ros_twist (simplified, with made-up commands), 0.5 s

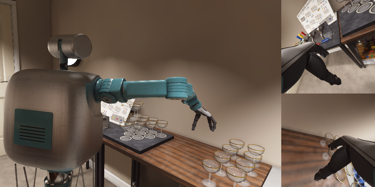R 361 -696 187, 0 0 -100, 32 -95 0, 96, tips 15 -9 124, 21 103 125, 4 103 125. L 347 115 91, 0 0 -100, -100 0 0, 88, tips 15 5 124, 21 -98 125, 4 -98 125. Base. Camera -774 -573 555, 96 22 -16, 23 -97 4

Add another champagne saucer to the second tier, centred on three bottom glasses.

right_twist: {linear: {x: -0.185, y: -0.127, z: -0.079}, angular: {x: 0.00, y: -0.01, z: -0.10}}
right_gripper: {position: 0.096}
right_thumb: {thumb_x: 0.000, thumb_y: 0.000, thumb_z: 0.000}
right_index: {index_x: 0.000, index_y: 0.000, index_z: 0.000}
right_middle: {middle_x: 0.000, middle_y: 0.000, middle_z: 0.000}
left_twist: {linear: {x: 0.000, y: 0.000, z: 0.000}, angular: {x: 0.00, y: 0.00, z: 0.00}}
left_gripper: {position: 0.088}
left_thumb: {thumb_x: 0.000, thumb_y: 0.000, thumb_z: 0.000}
left_index: {index_x: 0.000, index_y: 0.000, index_z: 0.000}
left_middle: {middle_x: 0.000, middle_y: 0.000, middle_z: 0.000}
cmd_vel: {linear: {x: 0.000, y: 0.000}, angular: {z: 0.000}}
